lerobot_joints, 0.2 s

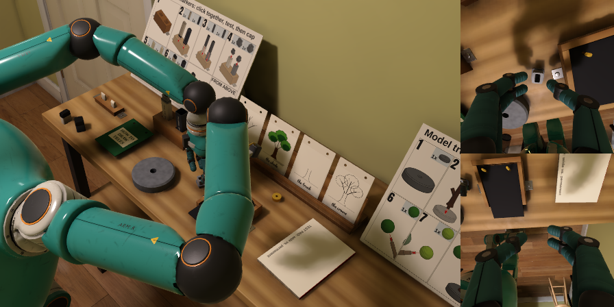R joints 149 107 -104 126 -69 93 -43, 390 -337 158, -1 0 -100, -1 -100 0, 32, tips 0 -25 146, 12 24 147, -12 24 147. L joints 137 16 -97 68 -69 78 -34, 489 -140 50, 2 4 -100, -36 -93 -4, 30, tips 0 24 145, 12 -23 146, -12 -23 146. Torso joints 347. Base. Camera -109 -860 980, 51 53 -68, 72 -69 1
{"right_j1.pos": 149.3, "right_j2.pos": 107.1, "right_j3.pos": -103.8, "right_j4.pos": 125.7, "right_j5.pos": -69.3, "right_j6.pos": 93.2, "right_j7.pos": -42.6, "right_grip.pos": 25, "right_thumb_x.pos": 0.0, "right_thumb_y.pos": -24.9, "right_thumb_z.pos": 145.5, "right_index_x.pos": 11.5, "right_index_y.pos": 24.3, "right_index_z.pos": 146.5, "right_middle_x.pos": -11.5, "right_middle_y.pos": 24.2, "right_middle_z.pos": 146.6, "left_j1.pos": 136.8, "left_j2.pos": 15.8, "left_j3.pos": -96.5, "left_j4.pos": 68.2, "left_j5.pos": -68.6, "left_j6.pos": 77.8, "left_j7.pos": -33.9, "left_grip.pos": 24, "left_thumb_x.pos": 0.0, "left_thumb_y.pos": 23.8, "left_thumb_z.pos": 144.9, "left_index_x.pos": 11.5, "left_index_y.pos": -23.3, "left_index_z.pos": 146.4, "left_middle_x.pos": -11.5, "left_middle_y.pos": -23.2, "left_middle_z.pos": 146.2, "t1.pos": 346.6, "forward.pos": 0.0, "left.pos": 0.0, "turn_left.pos": 0.0}

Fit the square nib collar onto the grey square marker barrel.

{"right_j1.pos": 149.3, "right_j2.pos": 107.1, "right_j3.pos": -103.8, "right_j4.pos": 125.7, "right_j5.pos": -69.3, "right_j6.pos": 93.2, "right_j7.pos": -42.6, "right_grip.pos": 26, "right_thumb_x.pos": 0.0, "right_thumb_y.pos": -24.9, "right_thumb_z.pos": 145.6, "right_index_x.pos": 11.5, "right_index_y.pos": 23.9, "right_index_z.pos": 146.7, "right_middle_x.pos": -11.5, "right_middle_y.pos": 24.3, "right_middle_z.pos": 146.7, "left_j1.pos": 135.9, "left_j2.pos": 15.3, "left_j3.pos": -97.0, "left_j4.pos": 67.9, "left_j5.pos": -69.3, "left_j6.pos": 77.0, "left_j7.pos": -34.0, "left_grip.pos": 24, "left_thumb_x.pos": 0.0, "left_thumb_y.pos": 23.9, "left_thumb_z.pos": 144.8, "left_index_x.pos": 11.5, "left_index_y.pos": -23.4, "left_index_z.pos": 146.3, "left_middle_x.pos": -11.5, "left_middle_y.pos": -23.4, "left_middle_z.pos": 146.2, "t1.pos": 346.6, "forward.pos": 0.1, "left.pos": 0.0, "turn_left.pos": 0.0}
